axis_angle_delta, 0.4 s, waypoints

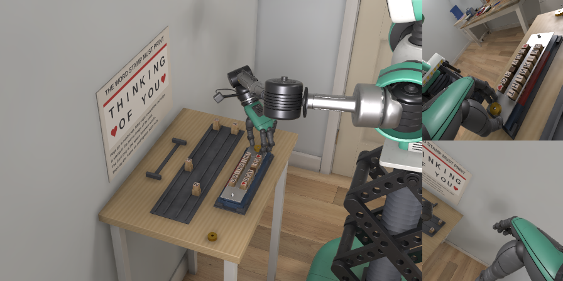R 442 -179 1278, 0 0 -100, 100 0 0, 96, tips 15 -12 123, 21 106 124, 4 106 125, -13 107 122, -28 104 102. L 429 113 889, -3 2 -100, 87 -49 -3, 34, tips 15 -22 124, 24 -71 125, 6 -71 125, -10 -41 62, -21 -39 57. Base. Camera 45 1426 1939, 30 -74 -60, -92 -38 0

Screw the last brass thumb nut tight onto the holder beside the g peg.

right position: 0.0 -0.1 0.1; rotation: -0.72 0.68 0.13 0.1
left position: -0.2 0.5 3.0; gripper: 3.4; thumb: 0.1 0.1 -0.1; index: 0.0 0.0 0.0; middle: 0.0 0.0 0.0; ring: 0.0 0.0 0.3; little: 0.1 0.0 0.3
base: 0.0 0.0 0.0
